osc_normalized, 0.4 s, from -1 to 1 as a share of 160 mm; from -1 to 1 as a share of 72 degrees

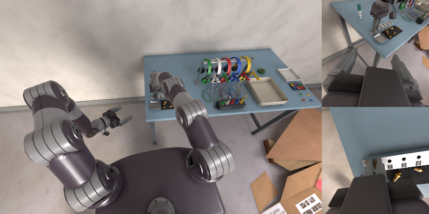R 639 -91 45, 18 -1 -98, -7 -100 0, 11. L 444 138 148, 56 -69 -45, -79 -62 -3, 94. Camera 12 -11 844, 53 -10 -84, -18 -98 0

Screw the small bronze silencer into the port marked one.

[0.000, -0.001, 0.000, -0.002, 0.000, 0.049, 1.00, 0.000, 0.000, 0.000, 0.000, 0.000, 0.000, -1.00]
